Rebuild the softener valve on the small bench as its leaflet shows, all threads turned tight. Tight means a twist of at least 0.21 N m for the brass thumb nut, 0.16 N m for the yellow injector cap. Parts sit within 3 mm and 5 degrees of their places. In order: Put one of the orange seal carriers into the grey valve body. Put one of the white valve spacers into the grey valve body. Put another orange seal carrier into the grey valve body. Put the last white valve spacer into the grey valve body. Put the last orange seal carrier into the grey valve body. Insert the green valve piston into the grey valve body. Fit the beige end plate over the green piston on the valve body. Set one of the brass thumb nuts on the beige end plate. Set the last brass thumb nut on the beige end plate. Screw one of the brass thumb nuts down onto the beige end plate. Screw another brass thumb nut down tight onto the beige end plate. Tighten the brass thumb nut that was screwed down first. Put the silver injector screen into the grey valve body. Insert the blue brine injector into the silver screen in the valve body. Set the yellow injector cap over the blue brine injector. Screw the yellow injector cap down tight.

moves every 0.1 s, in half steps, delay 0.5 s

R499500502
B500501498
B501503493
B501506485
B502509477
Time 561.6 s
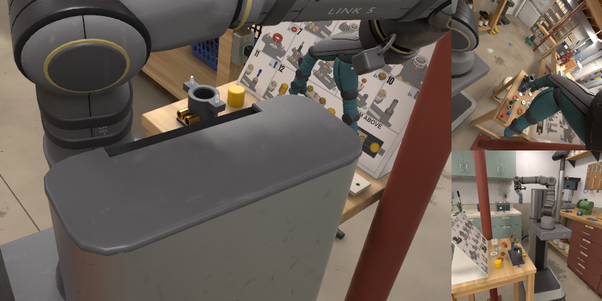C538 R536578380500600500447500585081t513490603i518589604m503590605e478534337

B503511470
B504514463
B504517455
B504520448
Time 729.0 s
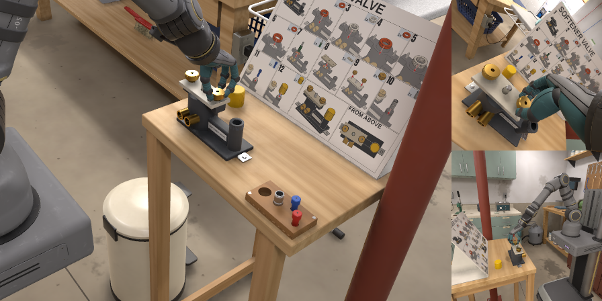C538 R507630469500600500577500564019t511523604i521553605m505556605e453536399

Rt501475501i495528500m500479464
R497498501t499470498i496529498m499483465
Rt500476497i495531498m501484465
Rt500487497i495519496m502485465
Ri497506498
Rm500498494
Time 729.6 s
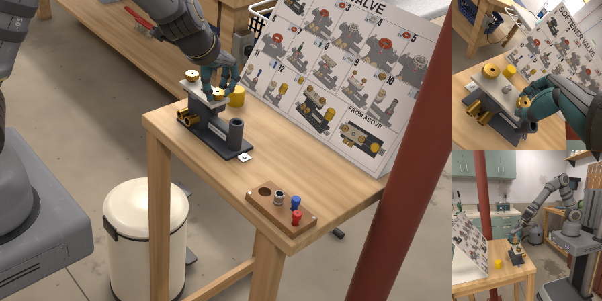C538 R508631469500600500577500564023t513521605i519557607m505554601e453537399

Rm500499500
hold
R504498495t500510501i500495501
R510496482t500515501i500490501
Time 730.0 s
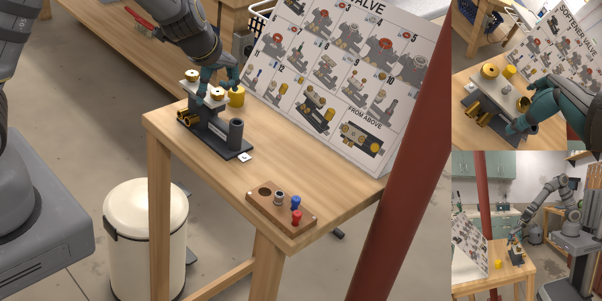C538 R507630469499600500577500564059t513491604i513587604m505538564e453536399

R520494463t500515501i500488501
R532498438t500512500i500487500
R547502413t500513500i500487500
R559508395t500512500i500488500
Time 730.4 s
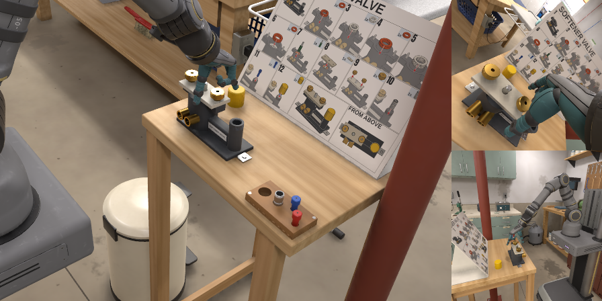C538 R507630469499600500577500564060t512490603i513589604m505537562e453536399

R564512383t500505500i500493500
R565516380500502500500i500495500
R566518378t500502500i500496500
R566520378t500501500
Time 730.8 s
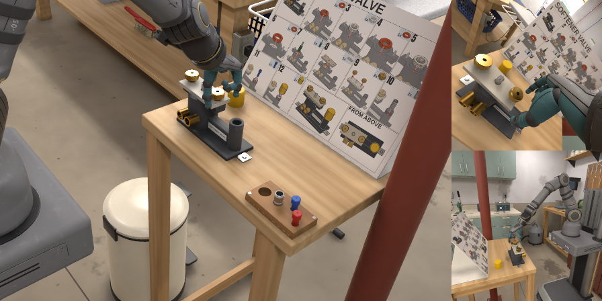C538 R512630460500600500577500564032t513510605i513571605m505537562e453536394

R565522380t501513497i501487497m500500498e531540400
R559524390t500502500i500498500m500499500e527544405
R551524409i500502500m500500501e521544422
R537522433m500500501e516534446
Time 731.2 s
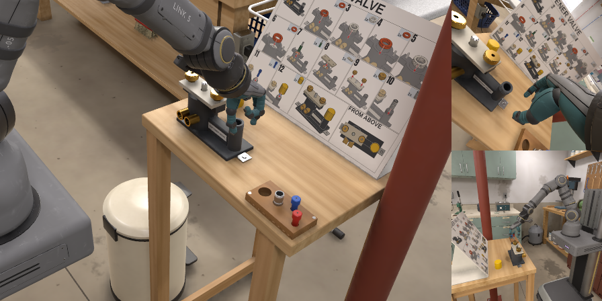C538 R522632441500600500577500564022t513515605i513562605m505537562e458538381

R524518458e510522470
R511510479499502497500e504510486
Re502504496
hold
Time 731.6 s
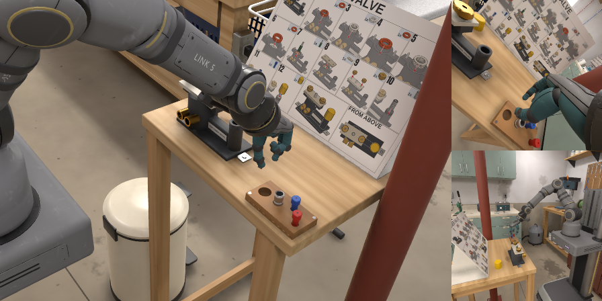C538 R532636424499600500577500564013t513521604i513556605m505536562e462543368

R500500500500500500500
hold
hold
hold
